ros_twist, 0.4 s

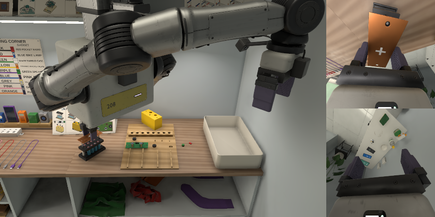R 579 31 723, 0 0 -100, 0 100 0, 94. L -382 78 132, 0 0 -100, 99 11 -1, 59. Base. Camera 735 -486 944, -60 64 -47, 72 69 2

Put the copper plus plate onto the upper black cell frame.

right_twist: {linear: {x: 0.000, y: 0.000, z: 0.000}, angular: {x: 0.00, y: 0.00, z: 0.00}}
right_gripper: {position: 0.094}
left_twist: {linear: {x: 0.002, y: 0.001, z: -0.024}, angular: {x: 0.00, y: 0.00, z: 0.02}}
left_gripper: {position: 0.049}
cmd_vel: {linear: {x: 0.000, y: 0.000}, angular: {z: 0.000}}
